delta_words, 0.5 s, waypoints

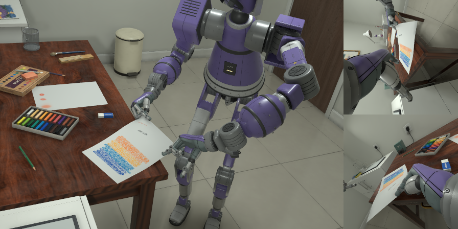R 9 883 1322, 31 43 -85, -94 3 -33, 0, tips 6 60 117, 21 28 115, 6 47 62, -10 43 56. L 115 827 1011, -61 71 -36, 51 0 -86, 72, tips 15 12 123, 16 -106 124, 6 -44 74, -10 -40 66. Camera 941, 7 53 84, 99 -13 0

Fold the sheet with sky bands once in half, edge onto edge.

R right 33 down 31 away 17 tipnear 10 ccw 1 tipleft 18 open 1t512517491i502492494m500498500r500500500 L right 0 close 1t500500500i500500500m500501500r500500500
